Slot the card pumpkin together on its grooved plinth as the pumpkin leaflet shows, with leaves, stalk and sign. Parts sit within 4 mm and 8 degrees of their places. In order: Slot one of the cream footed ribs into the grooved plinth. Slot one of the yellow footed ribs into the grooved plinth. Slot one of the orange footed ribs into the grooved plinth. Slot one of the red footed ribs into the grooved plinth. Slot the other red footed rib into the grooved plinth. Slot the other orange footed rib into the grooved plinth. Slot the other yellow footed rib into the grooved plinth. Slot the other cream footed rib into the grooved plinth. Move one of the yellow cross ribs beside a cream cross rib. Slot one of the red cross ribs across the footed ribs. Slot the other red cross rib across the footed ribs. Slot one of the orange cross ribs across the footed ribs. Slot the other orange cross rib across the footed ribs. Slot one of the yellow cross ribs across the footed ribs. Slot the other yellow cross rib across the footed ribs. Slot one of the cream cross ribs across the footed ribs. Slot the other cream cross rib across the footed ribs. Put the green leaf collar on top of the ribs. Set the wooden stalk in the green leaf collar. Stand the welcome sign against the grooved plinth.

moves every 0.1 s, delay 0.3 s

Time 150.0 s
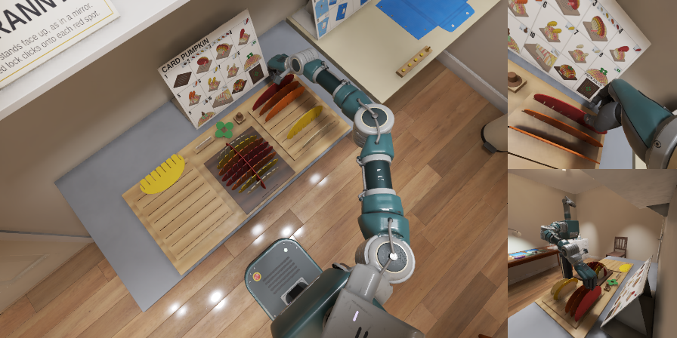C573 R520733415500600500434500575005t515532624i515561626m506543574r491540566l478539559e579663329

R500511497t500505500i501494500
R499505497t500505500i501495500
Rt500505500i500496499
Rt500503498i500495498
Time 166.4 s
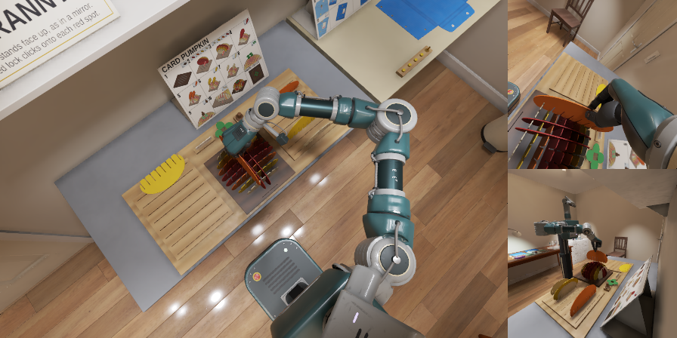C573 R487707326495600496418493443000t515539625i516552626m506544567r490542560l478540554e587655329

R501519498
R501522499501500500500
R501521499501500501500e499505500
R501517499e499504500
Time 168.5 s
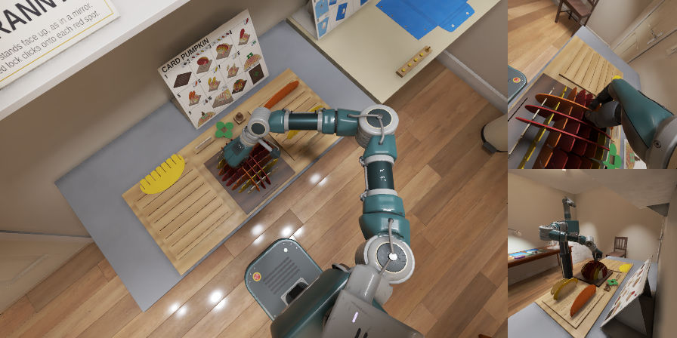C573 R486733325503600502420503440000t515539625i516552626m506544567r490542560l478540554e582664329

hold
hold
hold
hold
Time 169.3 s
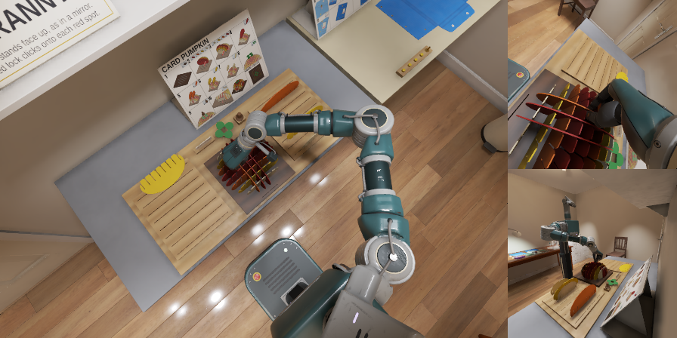C573 R486736325506600505420508441000t515539625i517552626m506544567r490542560l478540554e579664329

Rt500499500i500501500
Rt500498500i500501500
Rt500498500i500502500
Rt500498500i499506501
Rt500495499i498513501m500500502r500500501l500500501
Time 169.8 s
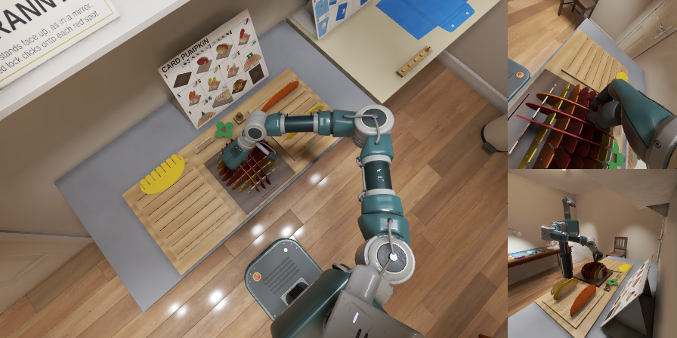C573 R486736325506600505420508441000t515538625i517552626m506544567r490542560l478540554e579664329

Rt500494499i498515499m500500504r500500502l500500502
Rt500497500i499509499m500500505r500500503l500500503
R500499499i500502499m500500505r500500503l500500502
R500497499t500501500l500500502
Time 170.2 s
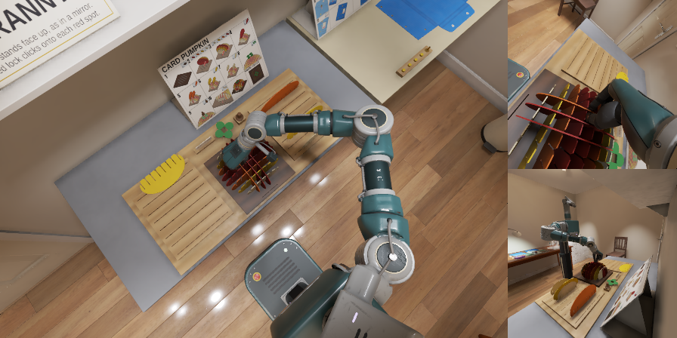C573 R486736325506600505420508441000t515535625i516555626m506544567r490542560l478540554e579664329

R500488499i500498500r500500502
R500478501500501500500l501500501e502488501
R504471508499505500500m500500501l501500501
R509470516499510500500r500499501
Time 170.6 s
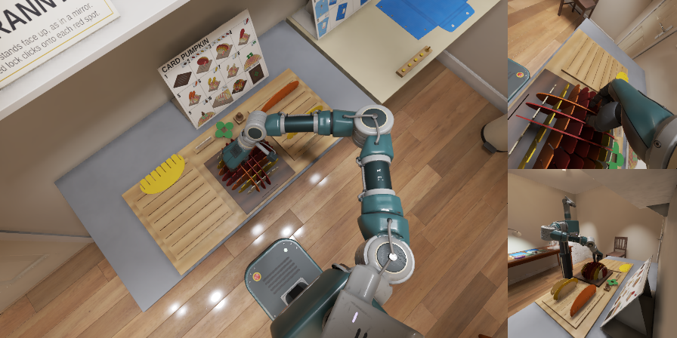C573 R486736325506600505420508441006t515532625i516563625m507544573r490542563l478540557e579664329

R514473526499515501500l500499501
R517478532500518501500r500499501
R519482535500520501500r500499501
R518484535500520501500l501500501
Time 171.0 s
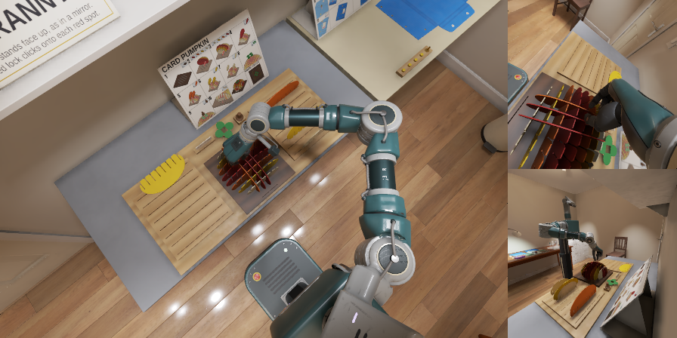C573 R488726329506600504416507446005t515533624i515562625m507544574r490541565l478540558e583659329

R519485536500520500500l501500501e517491496
R519487536500520500500
R519488536500520501500
R521492535500520501500
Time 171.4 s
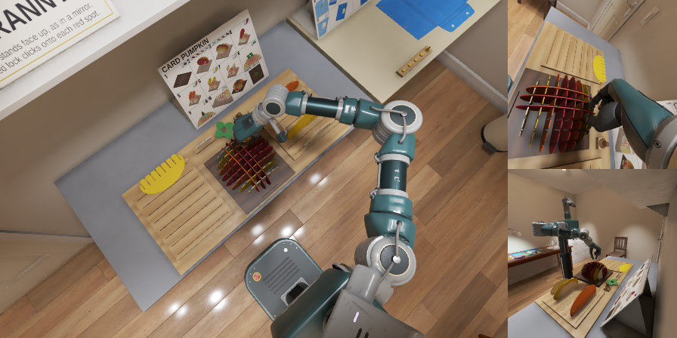C573 R495718343505600501405505470005t515533624i515562625m507544574r490540566l478539559e592656327

R522495536501520501500
R521497536501520501500
R521501536501520501500e506498499
R520506536501519501500
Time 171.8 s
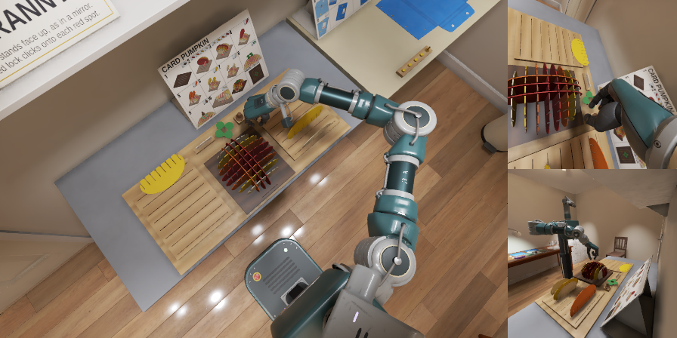C573 R503713359504600499400504499005t515533624i515562625m507544574r490540566l479539560e598654326

R520510537501520501500
R520513538501520501500
R520515538501520501500
R519516538501520500500
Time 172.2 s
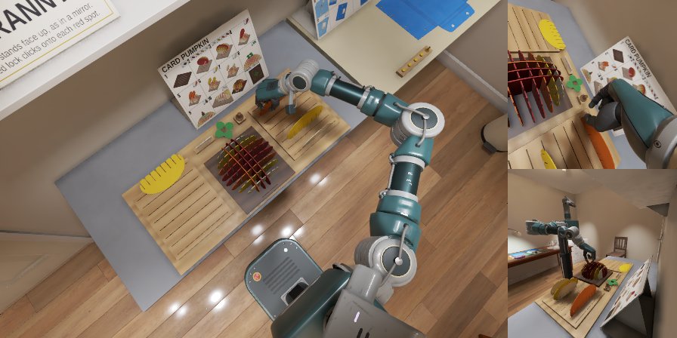C573 R512714374502600499404503526005t515533624i515562625m507544574r490540566l479539560e602653324

R518518538502520500500
R517519537502519501500e485504505
R516521534502518501500e483505505
R513520529502516501500e482508505
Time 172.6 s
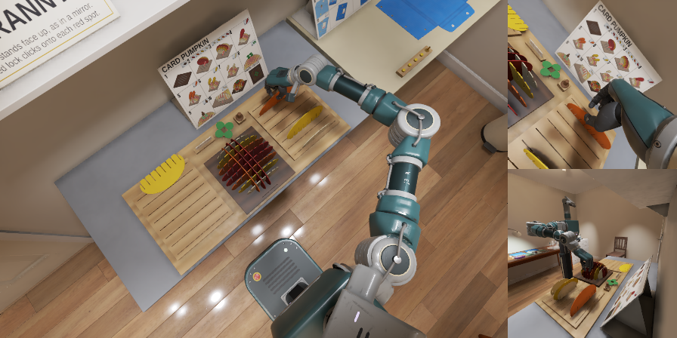C573 R520720391501600498415502553005t515533624i515562625m507544574r490540566l479539560e600655325

R508520517501510500500e485513504
R503517506
R500510500501501500500
hold
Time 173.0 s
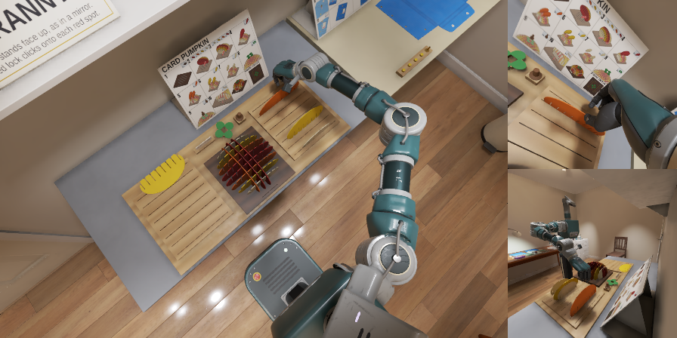C573 R526729406499600500431500573005t515533624i515562625m507544574r490540566l479539560e594658327

hold
hold
hold
hold
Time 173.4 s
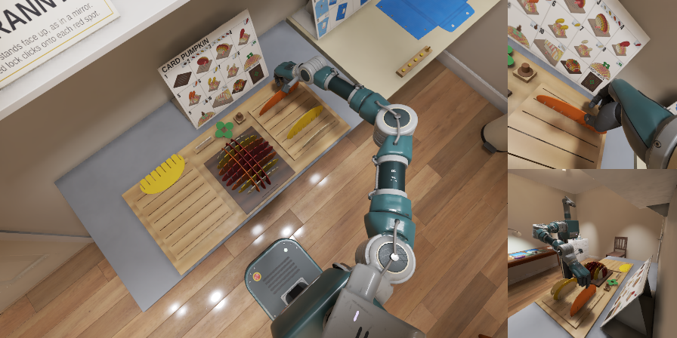C573 R527734408499600500434499575005t515533624i515562625m507544574r490540566l479539560e592660327

hold
hold
R499498497
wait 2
R500500498
R500507498t500504500i500495500
R500514497
R500515497t500504500
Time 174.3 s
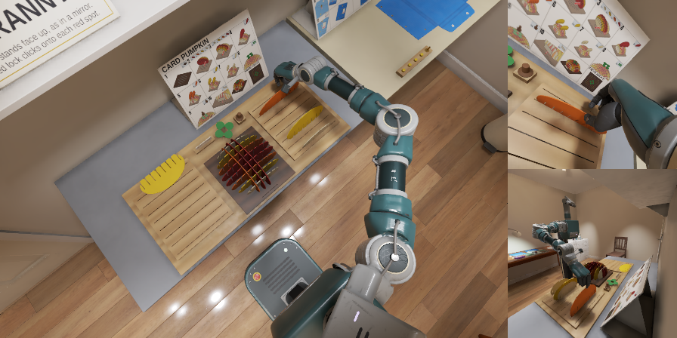C573 R527734408499600500434499575005t515533624i515562625m507544574r490540566l479539560e592660327

R500511498t500504500i501495500
R499505498t500504500i501495500
Rt500504500i501495500
Rt500504500i500496500
